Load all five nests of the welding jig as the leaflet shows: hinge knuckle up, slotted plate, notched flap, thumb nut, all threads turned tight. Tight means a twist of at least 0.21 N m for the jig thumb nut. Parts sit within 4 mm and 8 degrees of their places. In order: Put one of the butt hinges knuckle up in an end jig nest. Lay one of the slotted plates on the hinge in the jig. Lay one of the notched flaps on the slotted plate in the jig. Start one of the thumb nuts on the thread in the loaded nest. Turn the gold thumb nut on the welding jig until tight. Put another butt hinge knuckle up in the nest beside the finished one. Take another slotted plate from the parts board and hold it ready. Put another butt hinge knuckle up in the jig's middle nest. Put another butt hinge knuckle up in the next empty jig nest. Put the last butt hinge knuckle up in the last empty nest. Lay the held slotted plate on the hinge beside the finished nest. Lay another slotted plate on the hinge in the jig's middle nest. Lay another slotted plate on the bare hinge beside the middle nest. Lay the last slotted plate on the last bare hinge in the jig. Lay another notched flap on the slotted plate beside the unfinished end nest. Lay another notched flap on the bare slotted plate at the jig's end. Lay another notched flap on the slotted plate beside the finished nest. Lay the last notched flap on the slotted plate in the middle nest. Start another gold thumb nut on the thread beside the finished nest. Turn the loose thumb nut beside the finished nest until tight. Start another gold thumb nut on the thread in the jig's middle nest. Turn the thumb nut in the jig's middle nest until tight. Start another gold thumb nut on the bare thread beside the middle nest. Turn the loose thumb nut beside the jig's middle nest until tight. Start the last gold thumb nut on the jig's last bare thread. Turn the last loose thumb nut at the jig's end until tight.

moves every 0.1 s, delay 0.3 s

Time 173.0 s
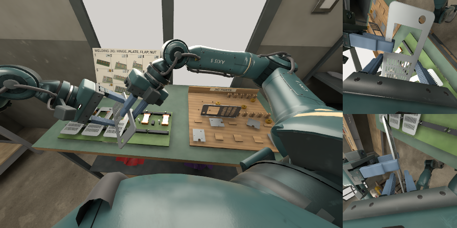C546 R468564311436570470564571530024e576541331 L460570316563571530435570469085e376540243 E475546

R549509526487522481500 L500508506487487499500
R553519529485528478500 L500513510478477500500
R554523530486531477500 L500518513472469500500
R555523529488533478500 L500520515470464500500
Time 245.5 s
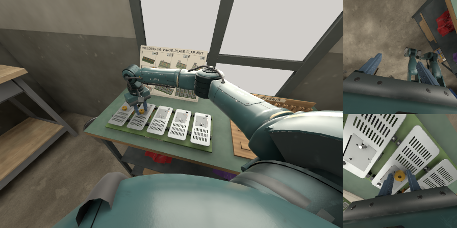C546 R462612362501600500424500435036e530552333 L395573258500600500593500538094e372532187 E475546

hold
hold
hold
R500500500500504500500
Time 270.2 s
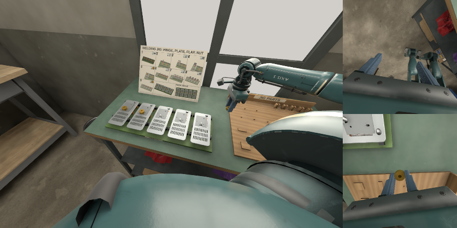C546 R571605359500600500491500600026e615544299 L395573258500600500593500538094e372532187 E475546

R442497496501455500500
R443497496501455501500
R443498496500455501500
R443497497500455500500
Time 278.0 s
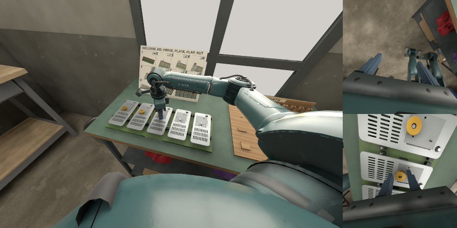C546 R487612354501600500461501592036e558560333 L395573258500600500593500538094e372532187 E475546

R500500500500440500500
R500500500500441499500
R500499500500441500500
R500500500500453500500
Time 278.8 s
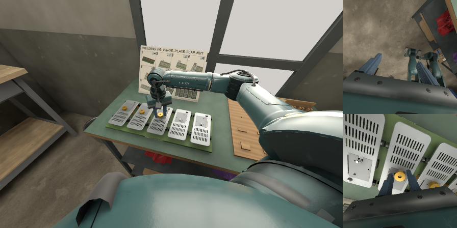C546 R487612354501600500409501459036e558556334 L395573258500600500593500538094e372532187 E475546

R500500500500500500478
hold
hold
hold
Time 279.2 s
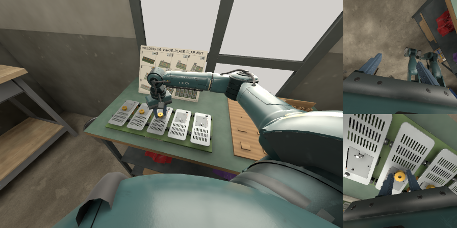C546 R487612354501600500409501458032e558556334 L395573258500600500593500538094e372532187 E475546

R500500500500513500500
R500500500500536500500
R500500500500553500500
R500500500500558500500
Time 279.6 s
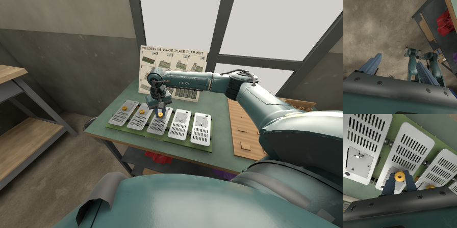C546 R487612354501600500407501463026e558556334 L395573258500600500593500538094e372532187 E475546

R500500500500559500500
R500500500500560500500
R500500500500560500500
R500500500500559500500
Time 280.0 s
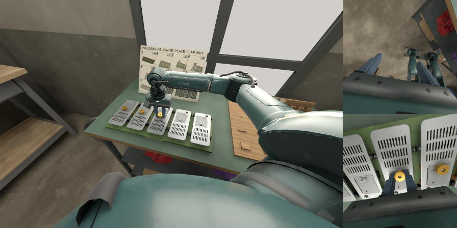C546 R487612354501600500409501541026e558558334 L395573258500600500593500538094e372532187 E475546

R501500500500559500500
R501500500500559500500
R500500500500560500500
R500500500500560500500
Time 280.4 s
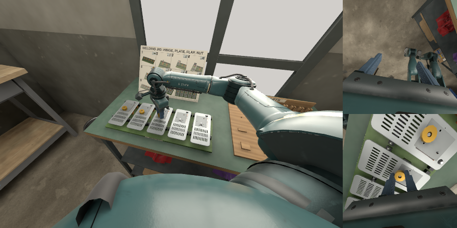C546 R487612354501600500471501596025e558560333 L395573258500600500593500538094e372532187 E475546

R500500500500559500500
R500500500500559500500
R500500500500560500500
R500500500500560500500
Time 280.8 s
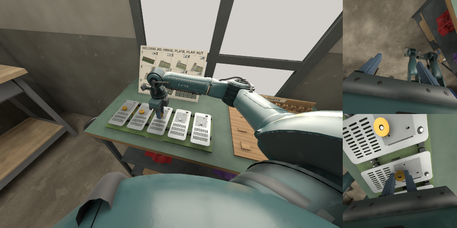C546 R487612354501600500553500585025e557563332 L395573258500600500593500538094e372532187 E475546

R500500500500559500500
R500500500500559500500
R500500500500560500500
R500500500500560500500
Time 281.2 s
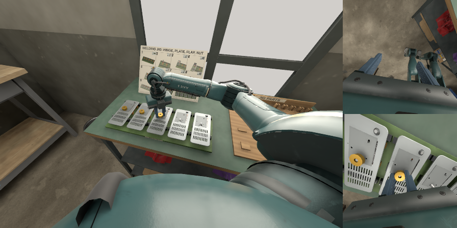C546 R487613354501600500599499515025e557566332 L395573258500600500593500538094e372532187 E475546

R500500500500559500500
R500499500500559500500
R500499500500547500500
R500499500500524500500
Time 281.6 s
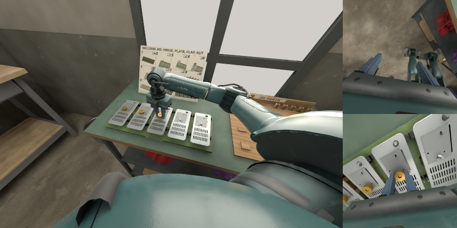C546 R487613354501600500576499435025e556569330 L395573258500600500593500538094e372532187 E475546

R500499500500507500500
hold
hold
R500499500500500500511
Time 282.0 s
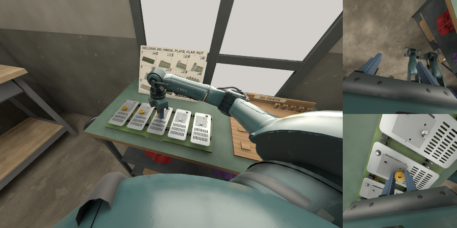C546 R487613354501600500542499409025e555571330 L395573258500600500593500538094e372532187 E475546

hold
hold
hold
R500501500500487500500
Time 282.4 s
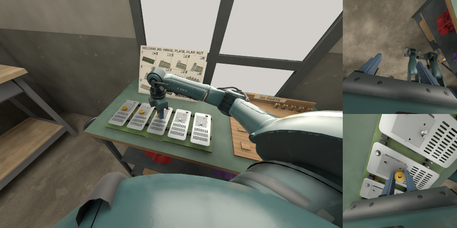C546 R487612354501600500542499409035e555571330 L395573258500600500593500538094e372532187 E475546

R500501500500464500500
R500500500500447500500
R500500500500441500500
R500500500500441500500
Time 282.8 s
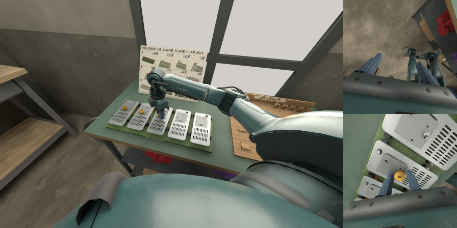C546 R487613354501600500561499421036e556570330 L395573258500600500593500538094e372532187 E475546

R500500499500441500500
R500500500500441500500
R500500500500440500500
R501500500500440500500
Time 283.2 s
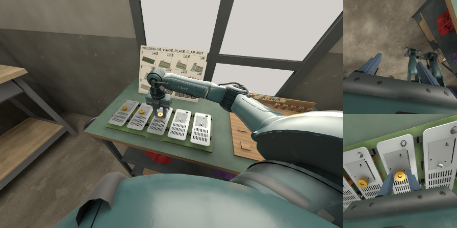C546 R487612354501600500600499494036e557566331 L395573258500600500593500538094e372532187 E475546

R500500500500441500500
R500500500500441500500
R500500500500441500500
R500500500500440500500
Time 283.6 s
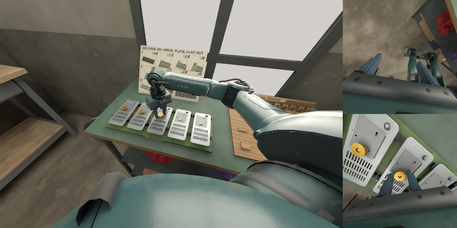C546 R487612354501600500570499572036e557563332 L395573258500600500593500538094e372532187 E475546

R500500500500440500500
R500500500500441500500
R500500500500441500500
R500500500500441500500
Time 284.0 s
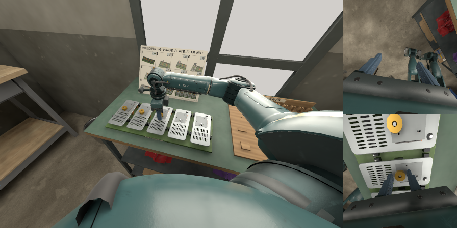C546 R487612354501600500491500600036e558560333 L395573258500600500593500538094e372532187 E475546

R500500500500441500500
R500500500500440500500
R500500500500440500500
R500500500500441500500
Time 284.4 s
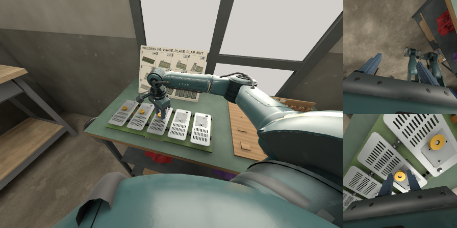C546 R487612354501600500419501559036e558558334 L395573258500600500593500538094e372532187 E475546

R500500500500441499500
R500500500500453499500
R500500500500476500500
hold
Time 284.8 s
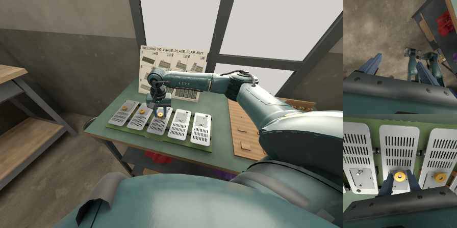C546 R487613354501600500403501478036e558556334 L395573258500600500593500538094e372532187 E475546

hold
hold
R500500500500500500477
hold
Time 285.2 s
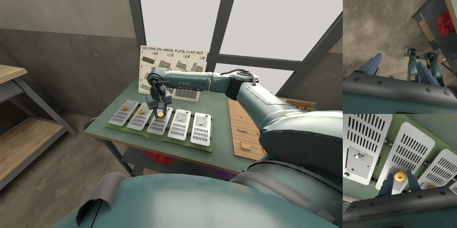C546 R487613354501600500409501458036e558556334 L395573258500600500593500538094e372532187 E475546

hold
hold
R500500500500513500500
R500500500500536500500
R500500500500553500500
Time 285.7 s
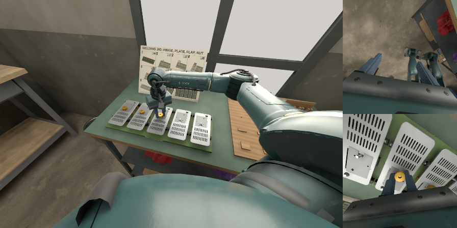C546 R487613354501600500410501457025e558556334 L395573258500600500593500538094e372532187 E475546

R500500500500558500500
R500500500500559500500
R500500500500560500500
R500500500500560500500
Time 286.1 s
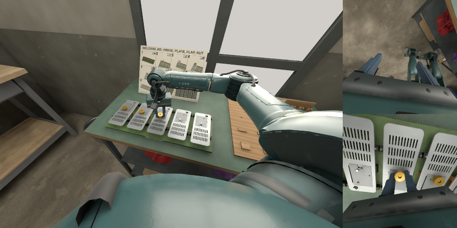C546 R487613354501600500401501510025e558557334 L395573258500600500593500538094e372532187 E475546

R501499500500559500500
R501499500500559500500
R501499500500560500500
R501499500500560500500
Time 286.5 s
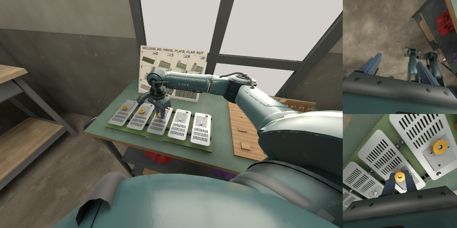C546 R487613354501600500443501582025e558559333 L395573258500600500593500538094e372532187 E475546

R501499500500559500500
R501499500500559500500
R501499499500560500500
R501499499500560500500
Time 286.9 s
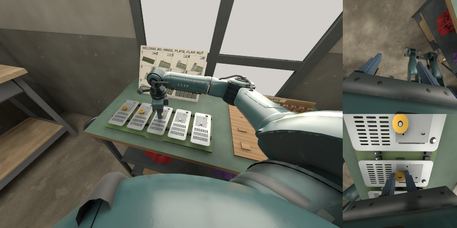C546 R487613354502600500524500597025e557562333 L395573258500600500593500538094e372532187 E475546

R501499499500559500500
R500499499500559500500
R500499499500560500500
R500499499501560500500
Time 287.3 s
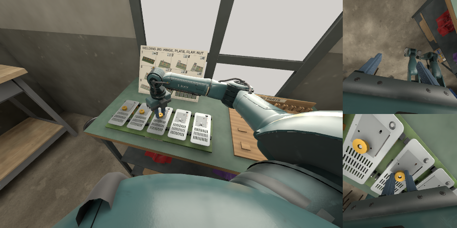C546 R487613354501600499589499545025e557564332 L395573258500600500593500538094e372532187 E475546

R500499499501559500500
R500499499500559500500
R500499499500559500500
R500499500500547500500
